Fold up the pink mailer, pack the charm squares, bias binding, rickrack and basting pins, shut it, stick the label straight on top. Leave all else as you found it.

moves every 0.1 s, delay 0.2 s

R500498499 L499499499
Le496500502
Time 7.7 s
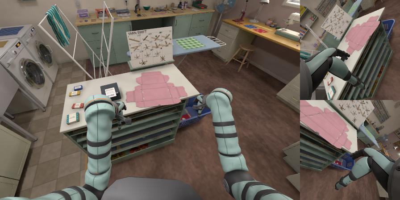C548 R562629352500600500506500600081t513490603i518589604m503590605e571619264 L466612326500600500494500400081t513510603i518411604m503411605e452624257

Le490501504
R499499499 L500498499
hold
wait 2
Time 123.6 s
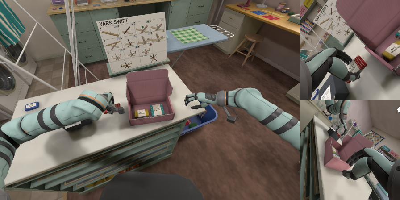C552 R544613332456588517418453532024t513521604i518557605m504558605e620584256 L457611327498600509516509402035t513487605i518440605m504440605e391587282

L547507512499500499500
L534510523498500499500
L520516525498500499500
L509524517
L501527509
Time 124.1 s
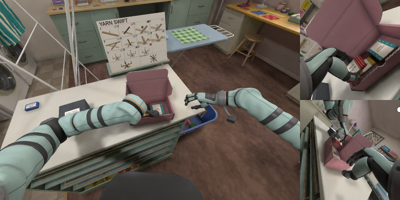C552 R543613332456588517418453532024t513521604i518557605m504558605e619584256 L484616330498600508516508402035t513487605i518440605m504440605e417595293

L498522503500500499500m500506498e495500498
L497514500
hold
hold
hold
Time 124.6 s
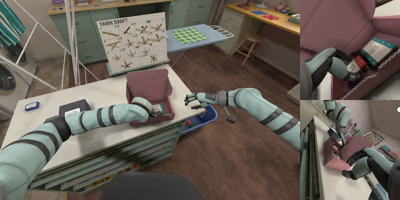C552 R544613332456588517418453532024t513521604i518557605m504558605e620584256 L487629335499600507516507401035t513487605i518440605m504440605e418595294

hold
hold
L497499499
hold
hold
hold
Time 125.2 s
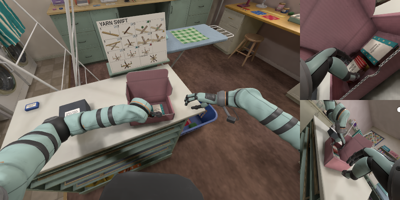C552 R543613332456588517418453532024t513521604i518557605m504558605e619584256 L486629335499600507516507401035t513488605i518440605m504440605e417595293

Lt501489499i500507499m500504499
L499498499t500498500i500501500m500501500
Lt500501500i500499500m500499500
Lt500501500i500498500m500498500
Lt500501500i500498500m500498500
Lt500502500i500498500m500497500
Lt500506500i500491500m500491500
Lt500508500i500488500m500488500
Lt500505500
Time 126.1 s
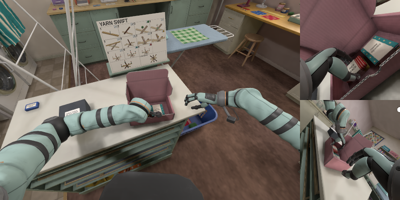C552 R544613332456588517418453532024t513521604i518557605m504558605e619584256 L486629335499600507516507401040t513490605i518437606m503437605e417595293

hold
L499497499
L499495499
L500488498
L500476496t500499500
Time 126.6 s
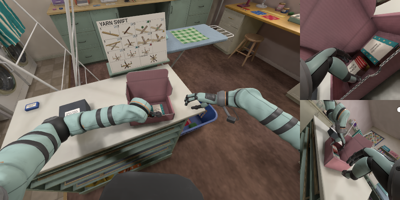C552 R544613332456588517418453532024t513521604i518557605m504558605e619584256 L486629335499600507516507401058t513497605i518425606m503426605e417595293

L496469490
L490472479502500501500e495502497
L480479471503500501500
L465486473
L453493481
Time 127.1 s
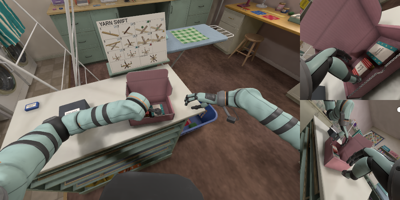C552 R543613332456588517418453532024t513521604i518557605m504558605e619584256 L485619332499600507515507401058t513496605i518425606m503426605e417595293

L445497493500499500500
L443496505e443472478
L444491515500498501500e448465479
L446487520500498501500
L447485520500497500500
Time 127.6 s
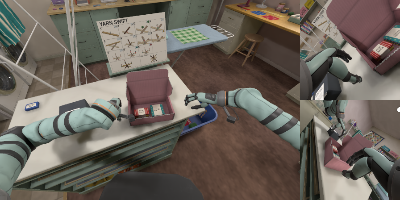C552 R544612332456588517418453532024t513521604i518557605m504558605e620584256 L460613324499599510516510402058t513496605i518425606m503426605e393590282

L446487515500497500500
L444492508500496500500
L442496503500496500500
L441498500500496500500
L441498500500496500500
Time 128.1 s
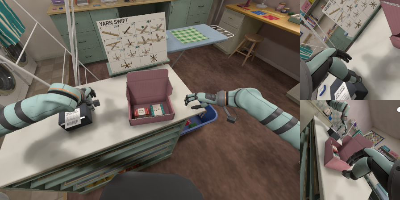C552 R544612332456588517418453532024t513521604i518557605m504558605e620584256 L430607333499600510521510403058t513496605i518425606m503426605e372571266

L442499502499496500500
L442499505499496500500
L442498508500496500500
L442499510500496500500
L442500510500496501500
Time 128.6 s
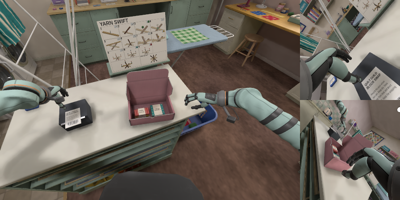C552 R544612332456588517418453532024t513521604i518557605m504558605e620584257 L397607335498600508528508404058t513496605i518425606m503426605e364549248

L443502510500496501500
L444507510500496500500
L445513509500496500500
L446517509500496500500
L446519510500496501500
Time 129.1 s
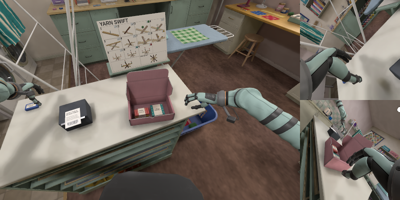C552 R544612332456588517418453532024t513521604i518557605m504558605e620584257 L368608341497600507534508406058t513496605i518425606m503426605e364544246

L446520510500496501500
L456517508
L479509504
L497502501
L503499500500499500500
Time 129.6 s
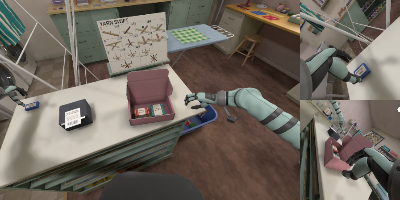C552 R544612332456588517418453532024t513521604i518557605m504558605e620584256 L335619346497600507541507409058t513496605i518425606m503426605e366560253

hold
hold
hold
hold
L503498499
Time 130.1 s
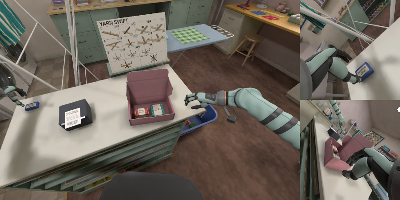C552 R544612332456588517418453532024t513521604i518557605m504558605e620584257 L334620347497600506541507409058t513496605i518425606m503426605e366562254

L504498499
hold
hold
L501500499t500501500i500499500m500501500
L501507499t500497500i500504500m500505500
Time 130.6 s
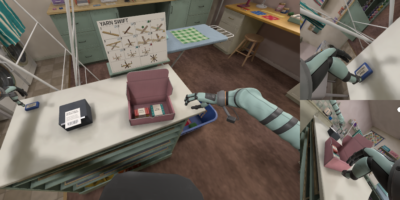C552 R544612332456588517418453532024t513521604i518557605m504558605e620584256 L335620347497600506541507409058t513496605i518425606m503426605e366562254

L501514499501501501500i500504500
L501518500m500505500
L501519500t500497500i500504500m500505500
L501519499t499497500i500504500m500505500
L501517499500501500500t499496500i500504500m500505500
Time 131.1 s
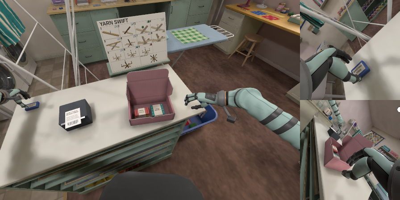C552 R544612332456588517418453532024t513521604i518557605m504558605e620584256 L335626347497600507541508409052t513494605i518429606m503430605e367566255

L501510499i500505500m500505500
Lt500496500i500505500m500501500
Lt500496500i500505500m500499500
Lt500496500i500506500
Lt500500499i500502500m500501500
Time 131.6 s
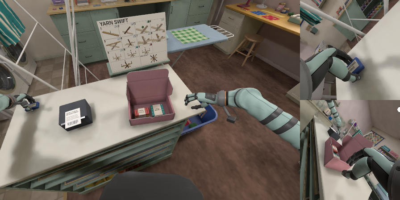C552 R544612332456588517418453532024t513521604i518557605m504558605e620584256 L335634347497600507540508408042t512490605i518434606m504437606e369571256

Lt501493499i500505499m500504499
Lt501486498i500508498m500506499
Lt501482497i500510497m500506498
hold
Lt502482497i499511498m500506499
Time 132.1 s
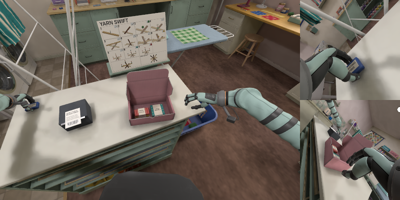C552 R544612332456588517418453532024t513521604i518557605m504558605e620584256 L335634347497600507540508409037t512488604i518439605m504438605e369571256

hold
L500497499
hold
hold
hold
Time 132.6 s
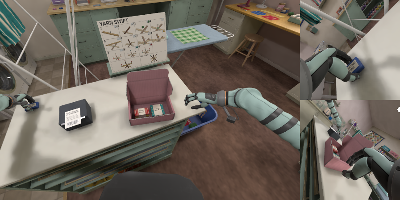C552 R544612332456588517418453532024t513521604i518557605m504558605e620584256 L335634347497600507540508409037t513488604i517439605m503438605e369571256

L505484498
L511470498500502500500
L522465497500506500500
L534465496500508500500
L544467494500507500500
L551469491500506499500
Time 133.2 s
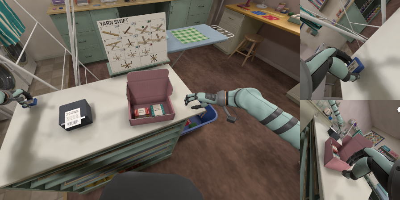C552 R544612332456588517418453532024t513521604i518557605m504558605e620584256 L340624347497600507536508407037t513488604i517439605m503438605e366563253

L555473489500504499500
L557477488499503499500t500482497
L558484488499503499500
L559491487
L560496487500502499500
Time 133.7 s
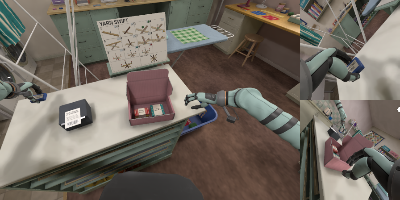C552 R544612332456588517418453532024t513521604i518557605m504558605e620584257 L367609343497600508527508404037t513488604i517439605m503438605e364545247

L561498488500503499500
L561498489
L561498489500502499500
L561498492500503500500
L561499494500503500500
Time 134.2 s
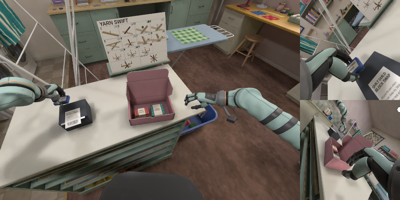C552 R544612332456588517418453532024t513521604i518557605m504558605e620584257 L399607337498600508524508403037t512488604i517439605m503438605e364551250

L561499495500503499500
L560500493
L558504489500502500500
L557509485
L555512481
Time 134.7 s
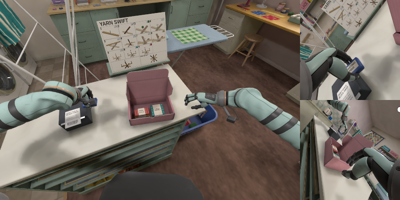C552 R544612332456588517418453532024t513521604i518557605m504558605e620584256 L433607333499600508519508402037t512488604i517439605m503438605e373571268

L554512480500501500500
L556508485501502500500
L558503492501502500500
L557501502501501500500
L556500510
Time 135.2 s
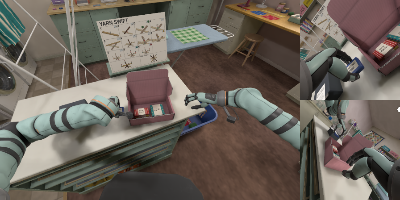C552 R544612332456588517418453532024t513521604i518557605m504558605e620584256 L464614325499600509517509402037t512488604i517439605m503438605e397589286

L553500516
L549501520499500499500
L544504521e540488517
L539507521499500499500e533486514
L525516516e520492507
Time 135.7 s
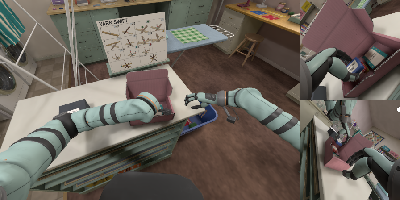C552 R543613332456588517418453532024t513521604i518557605m504558605e619584256 L494615331498600509516509402037t512488604i517439605m503438605e427594297

L511524510e507498501
L502524505
L498517502t502483497
L497509500
hold
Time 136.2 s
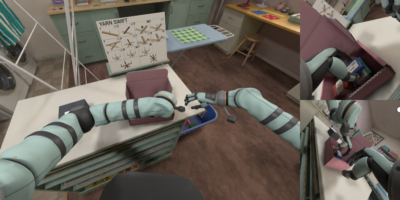C552 R543612332456588517418453532024t513521604i518557605m504558605e619584256 L507625338498600508516508402037t512488604i517439605m503438605e438591300

hold
hold
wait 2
L498499499
L497499499m500507497
hold
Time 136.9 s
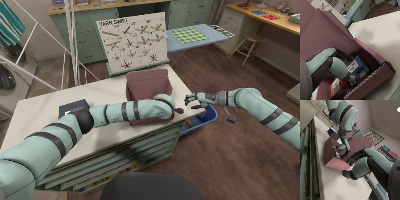C552 R543613332456588517418453532024t513521604i518557605m504558605e619584256 L507628338499600508516508402037t512488604i517439605m503438605e437592300

hold
hold
Lt501491499i500506499m500503499
Lt499500500i500501500m500500501
Lt500501500i500499500m500499500
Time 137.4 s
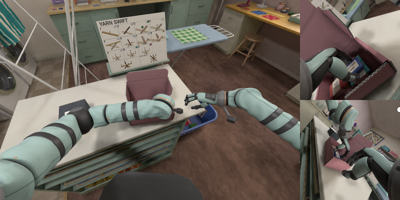C552 R543613332456588517418453532024t513521604i518557605m504558605e619584256 L507628338499600508516508402037t513488604i517439605m503439605e437592300

Lt500501500i500498500m500498500
L499498499t500501500i500497500m500498500
Lt500502500i500497500m500497500
Lt500506500i500492500m500492500
Lt500504500
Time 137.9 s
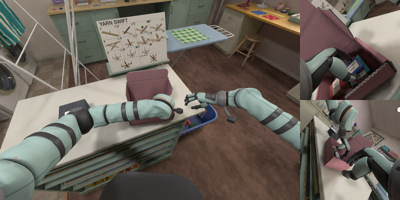C552 R543613332456588517418453532024t513521604i518557605m504558605e619584256 L507628338499600508516508402041t512490604i517436606m503436605e437592300

Lt500501500
hold
L499497499
L499496499
L499489498
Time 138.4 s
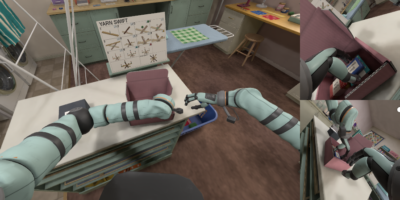C552 R543613332456588517418453532024t513521604i518557605m504558605e619584256 L507628338499600508516508402052t512494604i518429606m503429605e437592300

L499478497
L495473493
L487474487501500500500e492500500
L479479481502500500500e485505496
L473485475502500500500e481511490
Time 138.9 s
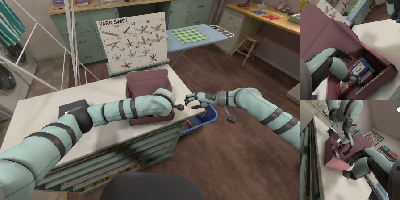C552 R543613332456588517418453532024t513521604i518557605m504558605e619584256 L505619336499600508516508402052t512494604i518429606m503429605e437591300

L476491479
L488496489501500501500
hold
L500499499
hold
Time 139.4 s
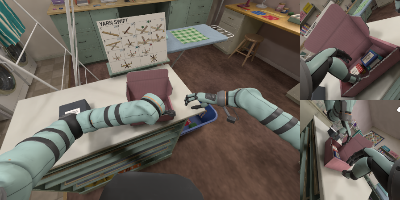C552 R544612332456588517418453532024t513521604i518557605m504558605e620584256 L496613328499599511515511402052t512493604i518429606m503429605e429595297

hold
hold
hold
L499498498
hold
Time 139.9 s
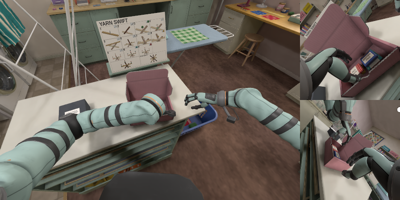C552 R543612332456588517418453532024t513521604i518557605m504558605e619584256 L496613328498599511515511402052t512493604i518429606m503429605e429595296

hold
L499499499
hold
B500499501
B500493510
B501483526
B502471543
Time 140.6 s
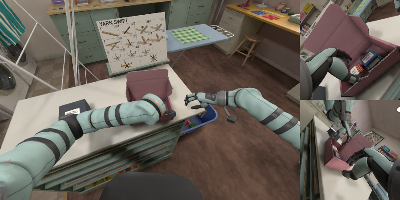C552 R544612332456588517418453532024t513521604i518557605m504558605e620584256 L496614328498599511515511402052t512493604i518429606m503429605e429596296

B503463556
B504459561
B504460559
B503465552
B502474538
